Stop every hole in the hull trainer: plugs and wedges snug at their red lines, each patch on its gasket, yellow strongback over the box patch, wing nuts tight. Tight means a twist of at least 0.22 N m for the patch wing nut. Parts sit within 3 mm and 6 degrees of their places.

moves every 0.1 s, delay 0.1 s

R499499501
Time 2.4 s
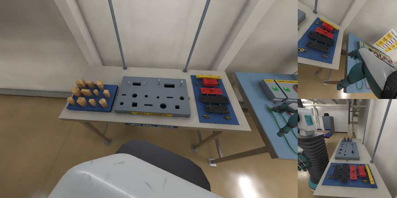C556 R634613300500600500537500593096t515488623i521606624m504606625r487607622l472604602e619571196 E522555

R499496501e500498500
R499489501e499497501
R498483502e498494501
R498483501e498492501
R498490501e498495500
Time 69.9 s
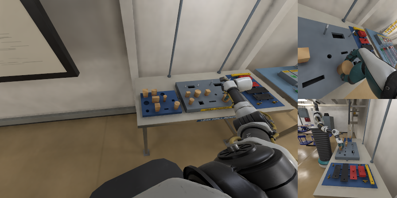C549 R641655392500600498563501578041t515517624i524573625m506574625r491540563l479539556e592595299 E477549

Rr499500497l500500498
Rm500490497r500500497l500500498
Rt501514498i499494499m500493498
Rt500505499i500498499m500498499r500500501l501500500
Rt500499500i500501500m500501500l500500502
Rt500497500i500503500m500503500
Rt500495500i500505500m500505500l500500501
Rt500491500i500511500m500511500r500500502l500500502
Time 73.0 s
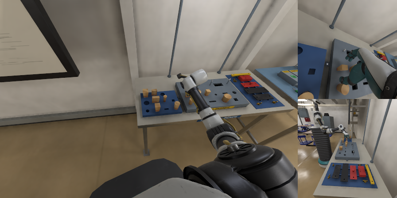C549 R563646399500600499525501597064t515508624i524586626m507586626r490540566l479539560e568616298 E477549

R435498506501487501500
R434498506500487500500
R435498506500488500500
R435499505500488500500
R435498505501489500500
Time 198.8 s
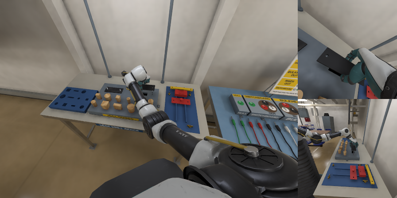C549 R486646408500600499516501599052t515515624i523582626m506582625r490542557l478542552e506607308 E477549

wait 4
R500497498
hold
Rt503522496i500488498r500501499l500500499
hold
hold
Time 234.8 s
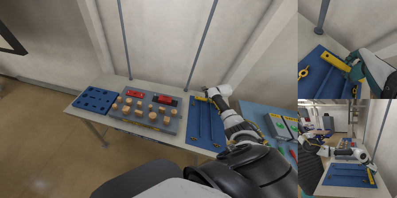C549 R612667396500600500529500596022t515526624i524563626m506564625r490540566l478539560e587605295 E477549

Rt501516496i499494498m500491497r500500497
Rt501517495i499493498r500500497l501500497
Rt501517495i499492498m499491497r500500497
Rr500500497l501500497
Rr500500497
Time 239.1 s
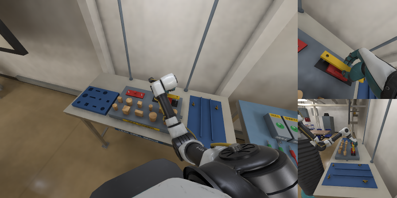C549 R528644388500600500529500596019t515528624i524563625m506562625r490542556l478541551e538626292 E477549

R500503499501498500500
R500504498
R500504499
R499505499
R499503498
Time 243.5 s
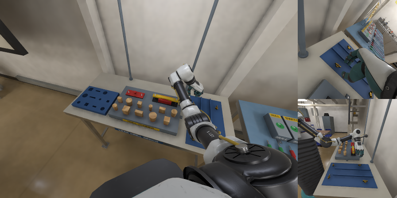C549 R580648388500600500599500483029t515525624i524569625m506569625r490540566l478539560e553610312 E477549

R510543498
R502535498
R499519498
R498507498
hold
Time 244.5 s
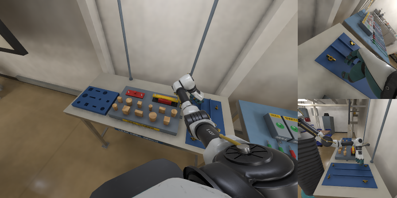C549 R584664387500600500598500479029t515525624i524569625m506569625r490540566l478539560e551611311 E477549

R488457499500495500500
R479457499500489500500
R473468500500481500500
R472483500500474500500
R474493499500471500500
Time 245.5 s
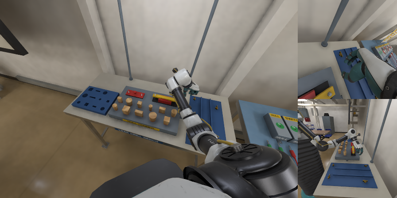C549 R565645388500600500587500549029t515525624i524569625m506569625r490540566l478539560e555621298 E477549

R488498497500471500500
R490498497500471500500
R491499497500471500500
R493498497500471501500
R494498497500471501500
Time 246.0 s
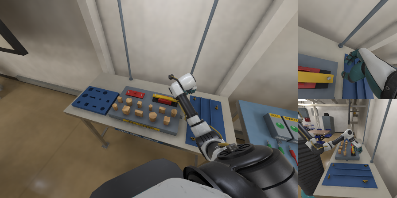C549 R560645387501600500550500586029t515525624i524569625m506569625r490540566l478539560e567622290 E477549

R495498496500471501500
R496498496500471500500
R497498496501471500500
R499498496501471501500
R500498495500471501500
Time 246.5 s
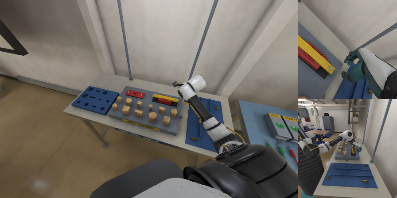C549 R558645386501600500500500600029t515525624i524569625m506569625r490540566l478539560e584614286 E477549

R502498495500471501500
R503498495500471500500
R505499494500471500500
R506499493499472500500
R509499493499471500500
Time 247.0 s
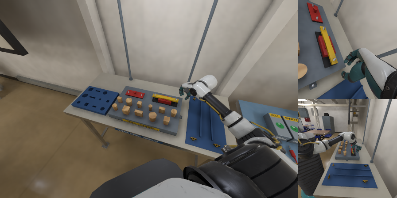C549 R559645383501600501450500586029t515525624i524569625m506569625r490540566l478539560e599599286 E477549

R512498492499471501500
R516498491500471501500
R521499488500472500500
R530503484500472500500
R535510482500475500500
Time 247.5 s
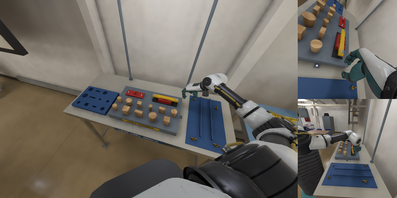C549 R568646378501600500414500551029t515525624i524569625m506569625r490540566l478539560e604587290 E477549

R533524484
R524533488499497500500
R512533493499501500500
R503525497
R499512499
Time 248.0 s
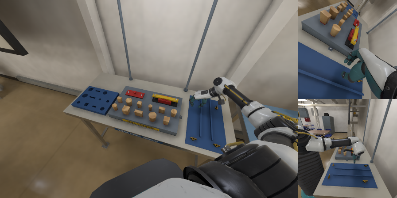C549 R580660372500600500407500536029t515525624i524569625m506569625r490540566l478539560e601592289 E477549

R499503499
hold
hold
R499498499
B500497502
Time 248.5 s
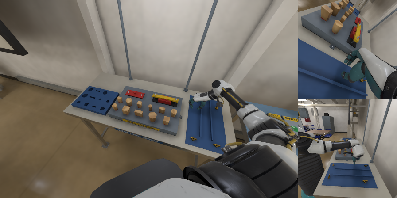C549 R580662372500600500407500536029t515525624i524569625m506569625r490540566l478539560e601593289 E477549

B500489506
B501479512
B501471517
B501464520
B502461522
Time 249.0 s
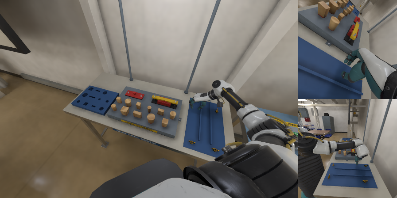C549 R581662373500600500407500537029t515525624i524569625m506569625r490540566l478539560e602594290 E477549

B502460523
B502462523
B501466520
B501473516
B501481511
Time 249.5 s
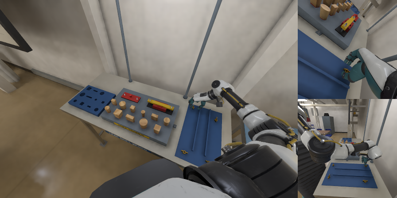C549 R579662372500600500407500536029t515525624i524569625m506569625r490540566l478539560e600593288 E477549

B500491505
hold
hold
hold
hold
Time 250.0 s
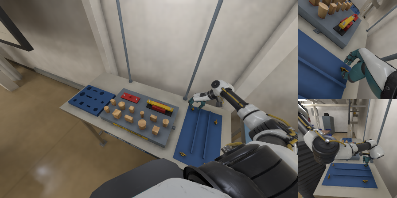C549 R580661372500600500407500536029t515525624i524569625m506569625r490540566l478539560e602593289 E477549

hold
hold
hold
hold
hold
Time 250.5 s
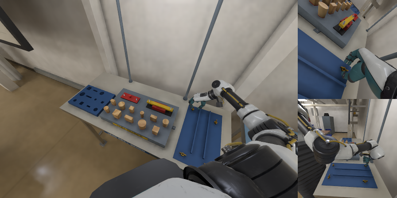C549 R580662372500600500407500536029t515525624i524569625m506569625r490540566l478539560e601593289 E477549

hold
R500504506
R500509512
R498508511
hold
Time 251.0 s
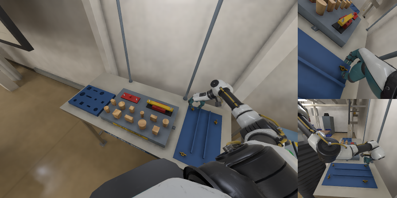C549 R580665376500600500407500536029t515525624i524569625m506569625r490540566l478539560e595598293 E477549

hold
hold
hold
R499504498
R498510498
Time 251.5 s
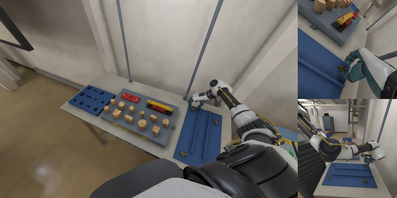C549 R580666376500600500407500536029t515525624i524569625m506569625r490540566l478539560e595599293 E477549

R498514499500501500500
R499514500
R499509499
hold
R499500498
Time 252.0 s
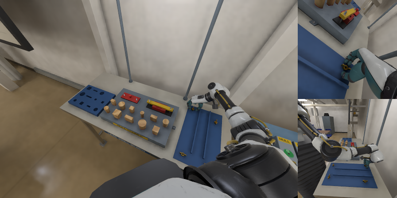C549 R580671376500600500407500537029t515524624i524568625m506569625r490540566l478539560e592602294 E477549

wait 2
Rt500505500i500496500m500495500
R499499499
Rt500506500i500496500m500495500
Rt500506500i500496500m500495500
Rt500505500i500496500m500495500
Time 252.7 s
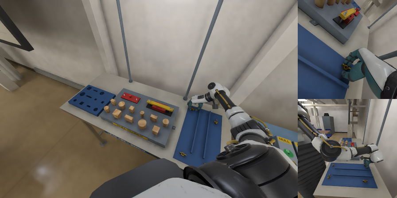C549 R580671376500600500407500537020t515528625i524564625m506563625r490540566l478539560e592602294 E477549

Rt500506500i500496500m500495500
Rt500506500i500496500m500495500
Rt500507499i500496500m500495499
Rt500502499i500495500m500500499
R499492499t500508498i500499500m500498499
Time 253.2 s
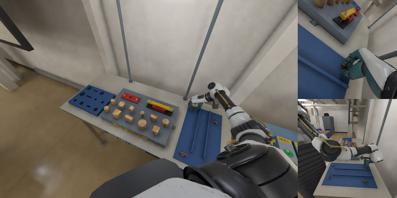C549 R580671376500600500407500537012t515532625i524559626m506557626r490540566l478539560e592602294 E477549

R499479499t501512496i499497498m500496498r500500498l501500498
R500462499t501516495i499496497m500493497r500500497
R499448498t501513496i499494497r500500497l501500497
R491443496500498500500i498493498r500500497
R476446491500494500500r500500497l501500497
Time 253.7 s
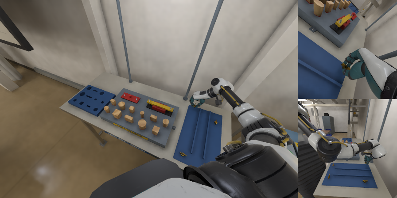C549 R580655376501600500407500537009t515534624i524560625m506558625r490540563l479539557e602589291 E477549

R460461486500491500500r500500497
R447478483500489501500
R440491484499490501500r500501497l500500498
R437497488499491500500t501510497m500494498l500500498
R436499492500493500500t500508498i500494498m500495498r500501498l500501498
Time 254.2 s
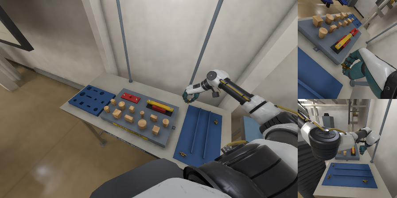C549 R557642369500600500402500522009t515534624i523560625m506557625r490541559l479539553e601591291 E477549

R435499496500494501500r499501498
R436498500l500501499
R435498504500499500500r500501499l500501499
R436499508500501499500
R437499512500503500500t501510497r500501499l500501500
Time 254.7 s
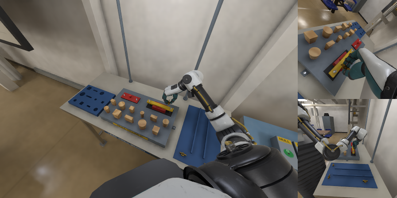C549 R524642369500600500401500515010t515533625i524559625m507557625r490542557l479541551e569617297 E477549

R438499516500505500500t501512497m499495498l500501500
R440498519500507499500t501513496
R441498523501509499500i498494498m499494497
R442499527501511500500
R448502528501512500500
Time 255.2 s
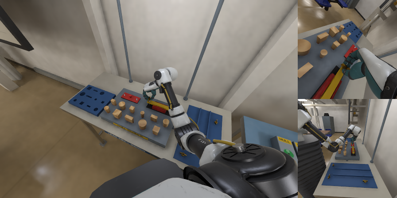C549 R493642378500600499404501526009t516534625i524560625m506557625r490543556l478542551e531619303 E477549

R453506529501513500500i499493498m500495498
R466512523502510500500
R482518513502506500500
R494517504
R500509500
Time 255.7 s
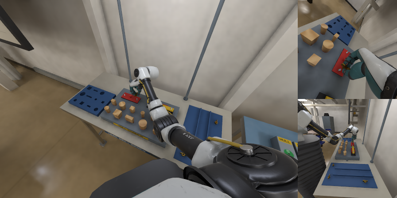C549 R476648389500600499409501541009t516534625i524560625m506557625r490543556l478542551e517613306 E477549

Rt501510497m500495498
Rt500508498i499494498m500496499
hold
Rm500496498
hold
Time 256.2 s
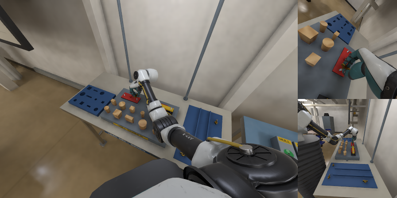C549 R475649390500600500409500542010t515533625i524559625m506557626r490543556l478542551e517613306 E477549

R500499499
R501499500
hold
R500498499
hold
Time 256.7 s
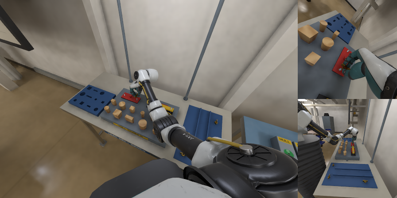C549 R476650390500600500409500542010t515533625i524559625m506557625r490543556l478542551e517613306 E477549

hold
R500504499500500499500
R501510499499500499500
R500510499
R500507499
R499505499
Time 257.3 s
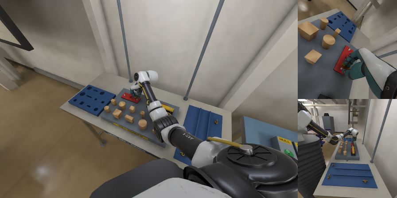C549 R476654390501600499409501542010t515533625i524559625m506557625r490543556l478542551e517613306 E477549

R500504499
R500503499
R500502499
hold
Rt501510497
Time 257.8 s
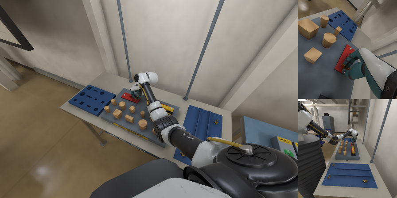C549 R476656390501600499409501542010t515533625i524559625m506557625r490543556l478542551e517613306 E477549

hold
hold
R499501498
R499503498
R499504498
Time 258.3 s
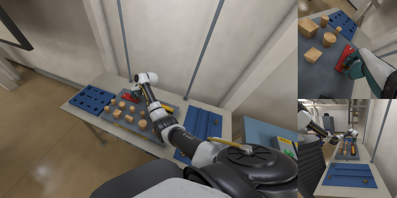C549 R476657390501600499409501542010t515533625i524559625m506557625r490543556l478542551e517613306 E477549

R500502499
hold
R500500499t502511497
Rt502512497i498493498
Rt502513496m500496498
Rt501513496
Rt501506498i500496498m500498499
Rt500499500i501500500m500500501
Rt500498500i500502500m500502500
Rt500496500i500504500m500504500
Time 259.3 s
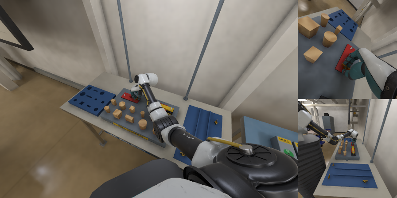C549 R476658390501600499409501542012t516531625i524560625m506557625r490543556l478542551e517613306 E477549

Rt500491500i500510500m500512500r500499502l500499501
Rt500493500i500509500r500497503l501498505
Rt499496500i500505500r500498506l500499503
Rt499500500m500502500r500499504l501498503
Ri500499500l501498503
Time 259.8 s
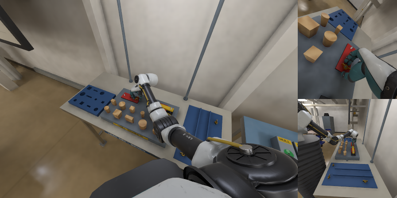C549 R476658390501600499409501542030t515524625i524570625m506569625r490540561l478540555e517613306 E477549

Rr500500502
Rr500500502l500500502
Rr500500502
Rr500500502l500500501
Rr500500502l500500501
Rl500500501
R499496498
R500484498
